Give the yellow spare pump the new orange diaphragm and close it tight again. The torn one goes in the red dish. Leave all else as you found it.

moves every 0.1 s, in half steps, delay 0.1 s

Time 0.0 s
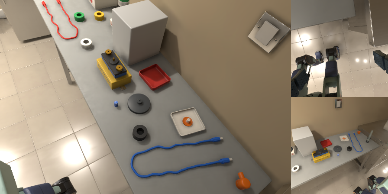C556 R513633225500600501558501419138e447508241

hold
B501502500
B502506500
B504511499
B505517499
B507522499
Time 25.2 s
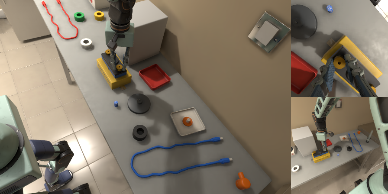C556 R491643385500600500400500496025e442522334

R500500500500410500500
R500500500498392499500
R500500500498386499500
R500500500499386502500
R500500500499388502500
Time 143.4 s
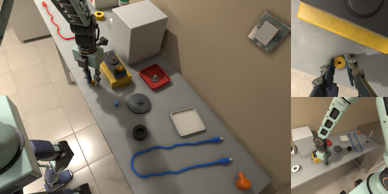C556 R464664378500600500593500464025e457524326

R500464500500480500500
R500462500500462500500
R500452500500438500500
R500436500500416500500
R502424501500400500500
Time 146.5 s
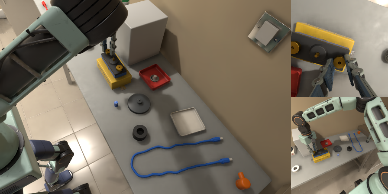C556 R478642407500600500409500541025e485546323

R500504500500550500500
R500504500500592500500
R500504500500612500500
R500504500500616500500e475476510
R500504500500618500500
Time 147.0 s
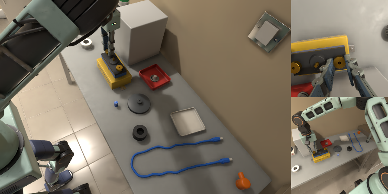C556 R478642407500600500445500584025e480542324

R500504500502616501500
R500504500500618500500
R500504500500616500500
R501504498501616498500
R501504498500616500500
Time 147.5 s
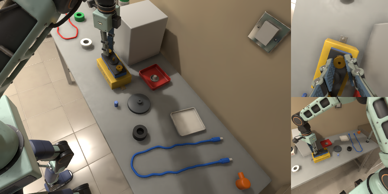C556 R478642407500600500550500587025e472535327

R501504498500616500500e472486511
R501504498501620498500
R503504499500618500500
R503504499500616500500
R503504499501618498500
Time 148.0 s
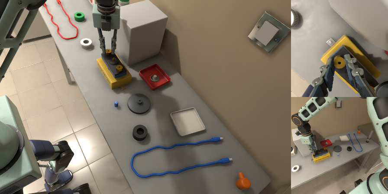C556 R478642407499600500600501495025e463531331

R503504499501618498500
R503504499500616500500
R503504499500616500500
R503504499501616498500e476494512
R503504497501618498500
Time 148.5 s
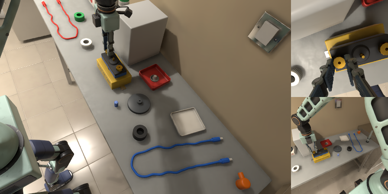C556 R478642407500600500541500409025e454528335

R503504497500616500500
R503504497500616500500
R503504497501616498500
R501504496501616498500
R501504496501618498500
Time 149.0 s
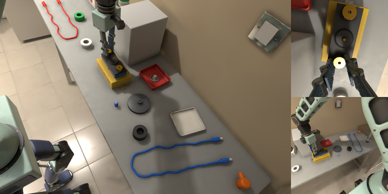C556 R477642407499600500438500421025e447527338

R501504496501600498511
R503504497498522499500
R503502499498434499500
R502498501500396500500
R498498499500386500500e531498482
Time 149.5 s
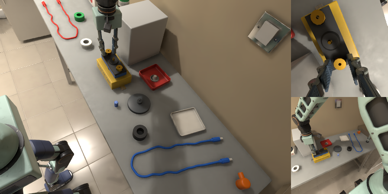C556 R478643406500600500413499452036e444527340

R500500500500386500500
R499500502500384500500
R499500502500386500500
R500500500500386500500
R501500498499388502500
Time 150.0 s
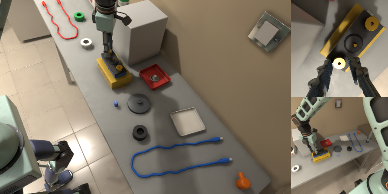C556 R478643407500600500502500400036e452527336

R500500500497388501500
R499500502498388499500
R499500502500386500500e534510483
R500500500500388500500
R501500498500388500500
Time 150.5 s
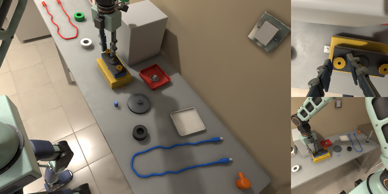C556 R478642407500600500589500454036e460529332

R498500499497386501500
R500500500497386501500
R502502501500386500500
R500500500500388500500e534518483
R498500499500386500500
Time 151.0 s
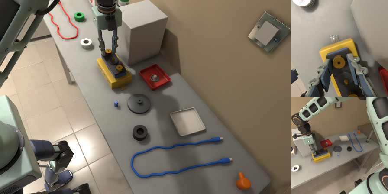C556 R478643407500600500583500556036e468533329

R500500500500386500500
R499500502500386500500
R499500502498386499500
R500500500498386499500e534530489
R500500500500388500500
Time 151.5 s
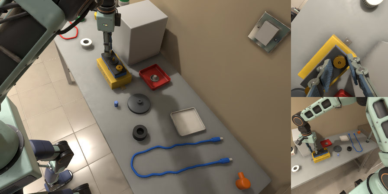C556 R478642407500600500479500598036e479540325

R500500500499388502500
R500500500500396500482
R500502500500436500500
R498500499500476500500
hold
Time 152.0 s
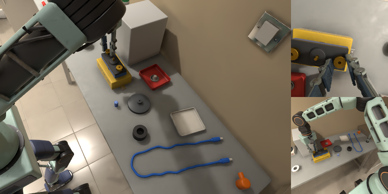C556 R478642407500600500414500552026e484545323

hold
hold
R500500500500510500490
R500500500500548500500
R500500500500590500500e480480507
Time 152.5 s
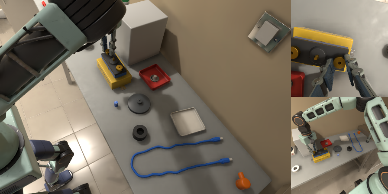C556 R478642407500600500417500556025e483544323

R500500500500612500500
R500500500500612500500
R500500500500612500500
R501500498500612500500
R501500498500614500500
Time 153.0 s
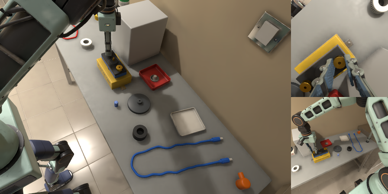C556 R478642407500600500506500600025e474537326

R501500498500614500500e473480509
R501500498501616498500
R501500498501614498500
R501500498501614498500
R501500498501614498500
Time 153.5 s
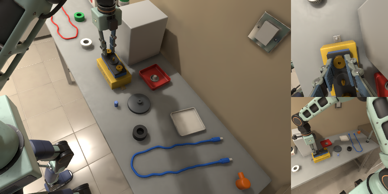C556 R478642407500600500586500551025e468533329

R501500498501614498500
R501500498501614498500
R501500498501614498500e474490512
R501500498500612500500
R503500499500614500500
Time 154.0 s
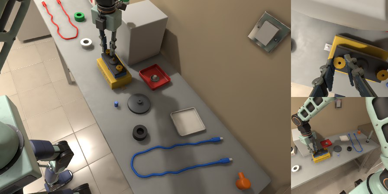C556 R478642407500600500586500449025e459529332

R501500498501614498500
R501500498501612498500
R501500498500612500500
R503500499500614500500
R503500499500614500500
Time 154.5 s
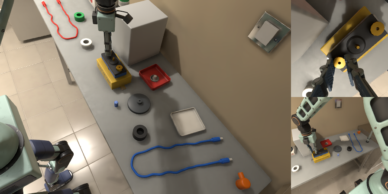C556 R478643407500600500496500400025e451527336

R503500497501612498500
R501500496501612498500
R503500497501614498500e477500510
R503500497501604498500
R503498497501566498500
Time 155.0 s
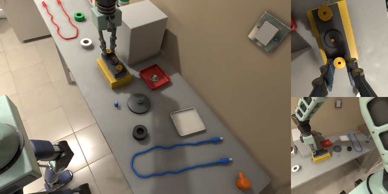C556 R478643407499600500406500466025e443527340

hold
hold
R503498497498500499500
hold
hold
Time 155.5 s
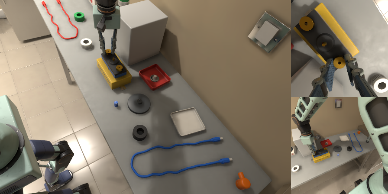C556 R478643407499600500401499485025e442527341

R503498497498450499511
R501498496498402499500
R503498499500386500500
R499500502500384500500
R499500502498384499500
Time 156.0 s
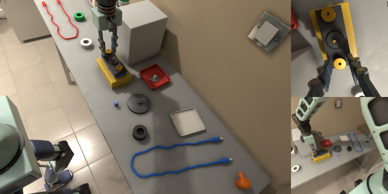C556 R478642406500600500424500435036e446527339

R498500499498386499500
R500500500500388500500e534504485
R500502500499386502500
R500502500499388502500
R498500499500386500500
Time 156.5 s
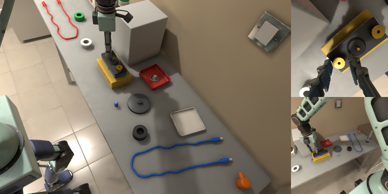C556 R478642406500600500523500403036e454528335

R500500500500388500500
R500500500498386499500
R500500500498388499500
R500500500500388500500
R500502500499386502500e538516485
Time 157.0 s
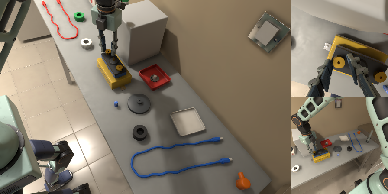C556 R478642407500600500596500473036e461529332

R500500500497386501500
R499500502498386499500
R500500500500386500500
R500502500500386500500e536522484
R500502500500388500500
